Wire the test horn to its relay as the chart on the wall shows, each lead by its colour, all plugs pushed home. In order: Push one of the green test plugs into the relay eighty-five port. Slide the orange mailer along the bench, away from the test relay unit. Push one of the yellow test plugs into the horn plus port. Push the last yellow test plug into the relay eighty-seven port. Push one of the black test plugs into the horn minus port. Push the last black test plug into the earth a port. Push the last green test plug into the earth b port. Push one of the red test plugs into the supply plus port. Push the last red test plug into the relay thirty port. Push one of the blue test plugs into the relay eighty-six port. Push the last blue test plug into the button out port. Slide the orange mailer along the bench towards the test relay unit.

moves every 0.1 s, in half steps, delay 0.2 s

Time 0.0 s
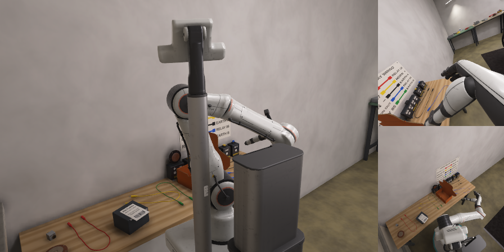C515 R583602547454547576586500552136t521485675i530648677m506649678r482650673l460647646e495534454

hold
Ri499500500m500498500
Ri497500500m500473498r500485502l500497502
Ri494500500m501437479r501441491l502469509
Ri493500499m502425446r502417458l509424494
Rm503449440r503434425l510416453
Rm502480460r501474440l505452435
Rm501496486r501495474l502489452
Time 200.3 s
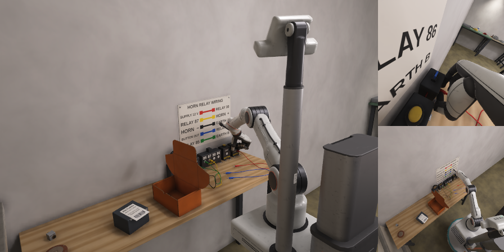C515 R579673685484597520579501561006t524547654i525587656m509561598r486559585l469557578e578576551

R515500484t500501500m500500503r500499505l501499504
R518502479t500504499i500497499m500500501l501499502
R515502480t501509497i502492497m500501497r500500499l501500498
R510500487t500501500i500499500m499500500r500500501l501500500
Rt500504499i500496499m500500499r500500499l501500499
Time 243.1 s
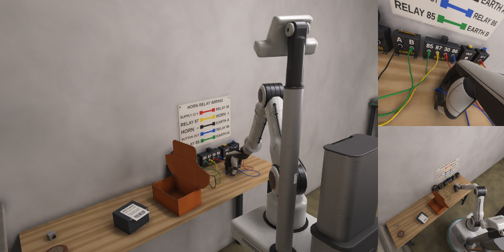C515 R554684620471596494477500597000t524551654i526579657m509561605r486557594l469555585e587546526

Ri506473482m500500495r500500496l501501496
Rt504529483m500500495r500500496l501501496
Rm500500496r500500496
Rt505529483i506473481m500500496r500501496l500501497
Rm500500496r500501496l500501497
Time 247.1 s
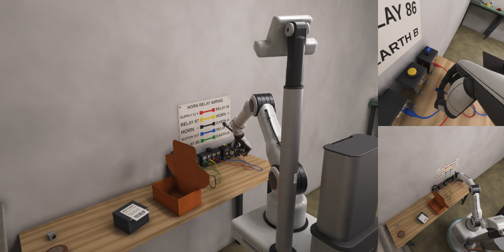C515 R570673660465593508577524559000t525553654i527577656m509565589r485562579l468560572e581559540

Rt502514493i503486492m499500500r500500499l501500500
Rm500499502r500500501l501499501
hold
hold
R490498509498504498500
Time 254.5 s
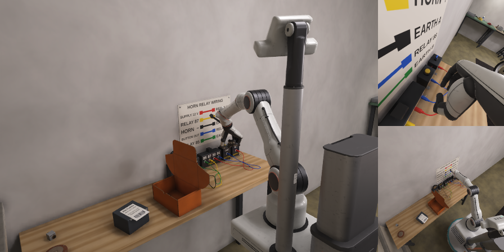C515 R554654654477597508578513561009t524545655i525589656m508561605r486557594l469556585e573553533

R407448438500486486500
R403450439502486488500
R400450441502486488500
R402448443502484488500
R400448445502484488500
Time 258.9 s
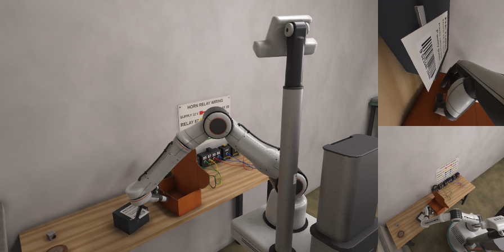C515 R459666534561557556432500574009t524545655i525589656m508561605r486557594l469556585e523558474

R518498513
R518498513
R520498515
R521498520
R526498525
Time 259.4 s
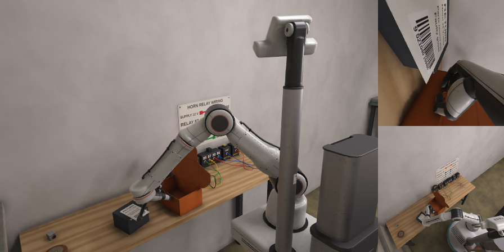C515 R462666537560558555432500574009t524545655i525589656m508561605r486557594l469556585e525556476

R530498527
R532498530
R533498532
R535500532
R534498530
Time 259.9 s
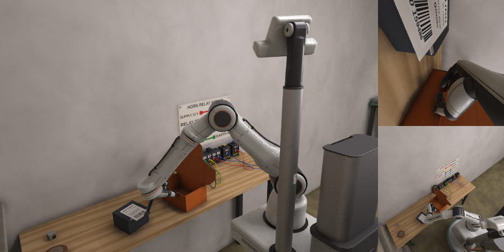C515 R469666544560558555432500574009t524545655i525589656m508561605r486557594l469556585e528553479

R534498530
R536498530
R536498530
R534498530
R533498532
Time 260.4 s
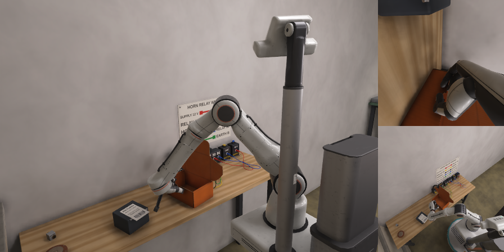C515 R478667553560558555432500574009t524545655i525589656m508561605r486557594l469556585e533549483

R530498529
R528498525500500500500
R523498520
R518498515
R511498508500500500500
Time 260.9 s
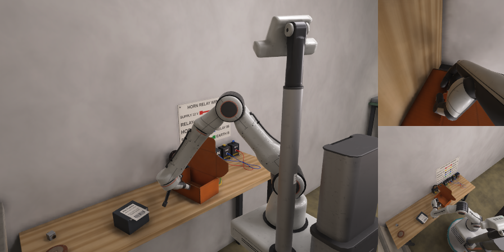C515 R486667561560558555432500574009t524545655i525589656m508561605r486557594l469556585e537547486

Ri499499501
hold
hold
R491500503
R481500505
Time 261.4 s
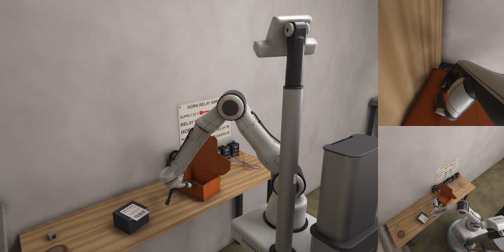C515 R488666563560558555432500574009t524545655i525588657m508561605r486557594l469556585e538546487

R476498512
R476498520i500500499
R487498520
R494498513
R502498512
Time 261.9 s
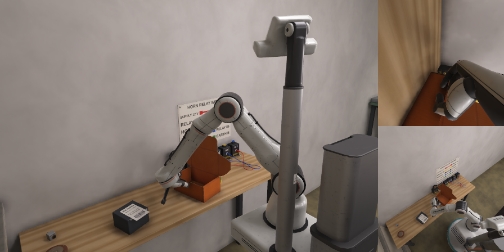C515 R483667566561557555433500574009t524545655i525588657m509561605r486557594l469556585e535549489

R510498514
R517498517
R519498521
R519498521
R519498521i500500501
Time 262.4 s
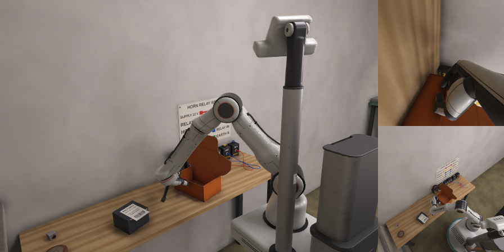C515 R484666570560557555432500574009t524545655i525588656m508561605r486557594l469556585e536549490

R519498519
R515498517
R512498514
R511498510i500500499
R506498503
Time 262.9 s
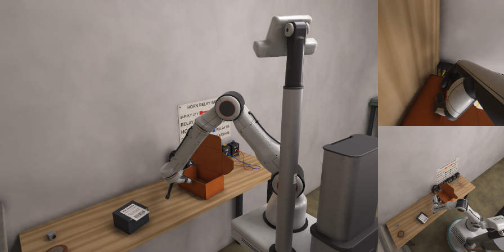C515 R488666575560558555432500574009t524545655i525589657m508561605r486557594l469556585e538548493

R498498498t501500499
R491496492
R490492488
R493492491
Rt499500500
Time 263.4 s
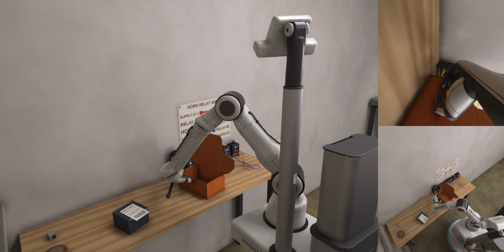C515 R488666576560558555432500574009t525545654i525589656m508561605r486557594l469556585e538548493

hold
hold
R493488491
R481478481
R467470466
R455466454
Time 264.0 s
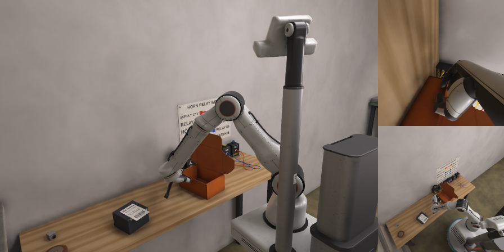C515 R486665574560558555432500574009t524545654i525589656m508561605r486557594l469556585e538548492

R441462440502500500500
R435462428
R433462424
R431460424t500496501i499503500
R431460424t500491501i499508500
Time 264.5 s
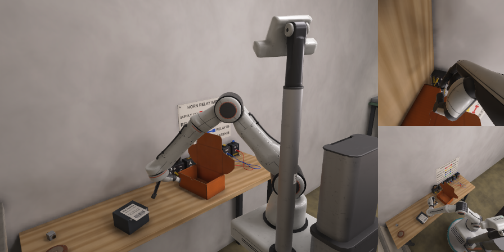C515 R472656560560557556432499573009t524545654i525589656m508561605r486557594l469556585e535548485

R433462424t499486503i498513503
R434462422t495487508i497512508
R436462423i498508508
R444466432t497497504i499504504
R453472444t500499502
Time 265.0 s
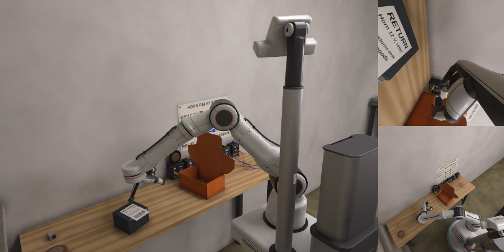C515 R452645539560557556432499573029t522531658i523602661m508561605r486557594l469556585e528553476

R466478458t500499501
R477484470498500500500t501499501
R490492484t502499500
hold
hold
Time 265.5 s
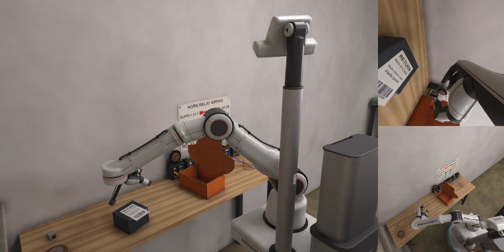C515 R440639524560558556432500573035t520527664i522606665m508561605r486557594l469556585e522559470

hold
R502498500
hold
hold
hold
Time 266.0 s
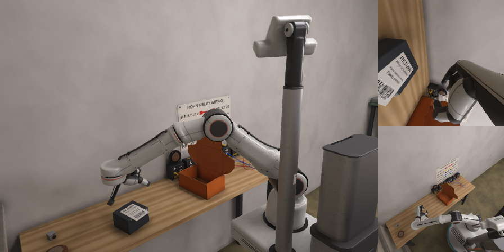C515 R440639524560558555432500573036t522527664i522606665m508561605r486557594l469556585e522559470

hold
hold
hold
hold
hold
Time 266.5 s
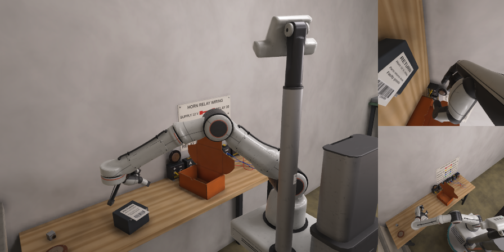C515 R440639524560558555432500573036t522527664i522606665m508561605r486557594l469556585e522559470

done
